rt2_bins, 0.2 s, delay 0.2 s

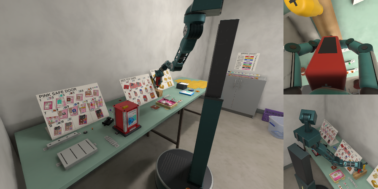R 441 -370 153, 9 -1 -100, -91 -40 -8, 36, tips 0 -32 151, 24 14 150, -17 10 149. Base. Camera -67 1010 559, 44 -83 -35, -88 -47 1

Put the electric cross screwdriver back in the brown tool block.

0 128 128 129 128 128 128 196 128 112 134 146 138 138 112 137 139 128 128 128
